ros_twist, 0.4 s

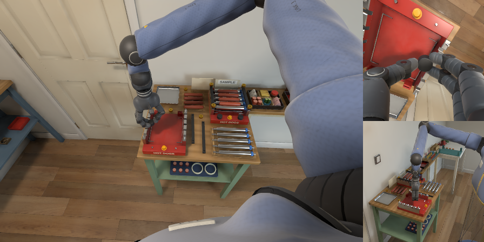R 654 -56 159, 1 -1 -100, -2 100 -1, 18, tips 0 -21 176, 15 20 177, -15 20 178. Base. Head -19 51. Camera 129 -29 783, 59 -20 -78, -33 -94 0

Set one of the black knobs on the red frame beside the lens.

twist: {linear: {x: -0.145, y: 0.057, z: -0.092}, angular: {x: 0.01, y: 0.00, z: 0.07}}
gripper: {position: 0.003}
thumb: {thumb_x: 0.000, thumb_y: 0.000, thumb_z: 0.000}
index: {index_x: 0.000, index_y: 0.000, index_z: 0.000}
middle: {middle_x: 0.000, middle_y: 0.000, middle_z: 0.000}
cmd_vel: {linear: {x: 0.000, y: 0.000}, angular: {z: 0.000}}
head: {pan: 0.00, tilt: 0.00}
